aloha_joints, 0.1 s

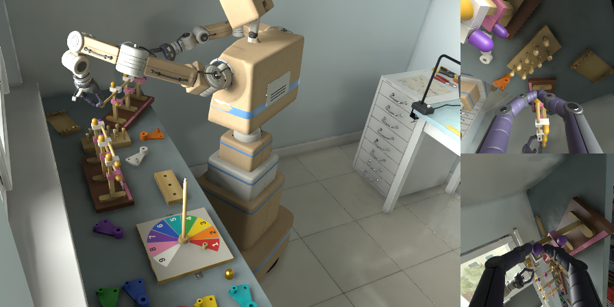R joints 91 20 -101 80 -10 5 -71, 563 57 184, 38 84 -38, -47 -17 -86, 15, tips 0 -15 146, 0 16 146. L joints 139 57 -142 65 -79 48 -67, 416 490 201, 14 -39 -91, 94 33 0, 0, tips 0 6 146, 0 -5 146. Torso joints 379. Base. Camera -777 1424 1051, 42 -70 -58, -82 -57 9
[2.428, 0.997, -2.471, 1.138, -1.386, 0.841, -1.167, 0.00, 0.000, 0.006, 0.146, 0.000, -0.005, 0.146, 1.589, 0.349, -1.762, 1.395, -0.174, 0.088, -1.246, 0.12, 0.000, -0.015, 0.146, 0.000, 0.016, 0.146, 0.379, 0.000, 0.000, 0.000]

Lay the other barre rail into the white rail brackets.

[2.403, 1.021, -2.436, 1.179, -1.357, 0.804, -1.125, 0.00, 0.000, -0.005, 0.141, 0.000, 0.012, 0.138, 1.587, 0.352, -1.762, 1.409, -0.173, 0.076, -1.246, 0.00, 0.000, -0.013, 0.145, 0.000, 0.014, 0.145, 0.379, 0.000, 0.000, 0.000]
